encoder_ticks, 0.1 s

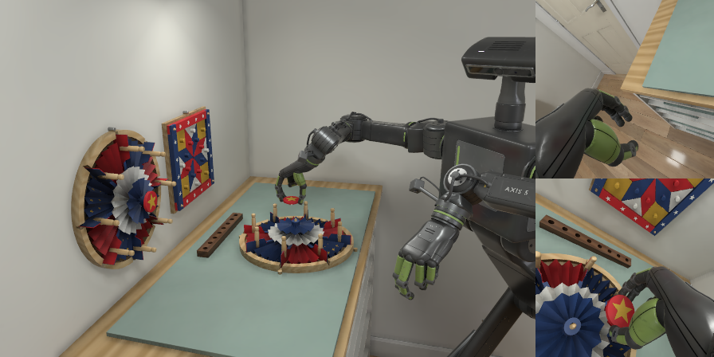R joints 84 69 -79 119 52 -101 96, 455 -370 987, 1 -1 -100, 63 -78 2, 45, tips 15 15 124, 24 75 125, 6 75 125, -10 43 56, -22 42 51. L joints 109 59 -103 135 62 -86 91, 419 220 1007, 1 1 -100, -97 -25 -1, 30, tips 15 -24 124, 24 -69 126, 6 -69 125, -10 -40 66, -22 -39 59. Torso joints 406. Base. Camera 926 898 1511, -28 -90 -32, -95 31 -3
3000,2830,1147,3407,2644,896,3138,45,15,15,124,24,75,125,6,75,125,-10,43,56,-22,42,51,3293,2724,875,3579,2752,1072,3084,30,15,-24,124,24,-69,126,6,-69,125,-10,-40,66,-22,-39,59,406,0,0,2048

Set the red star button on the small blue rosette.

2997,2755,1156,3409,2652,842,3195,30,16,29,123,24,68,124,7,69,123,-10,42,56,-21,42,51,3293,2725,875,3580,2751,1072,3085,30,15,-25,124,24,-70,126,6,-69,125,-10,-40,65,-21,-39,59,406,0,0,2048
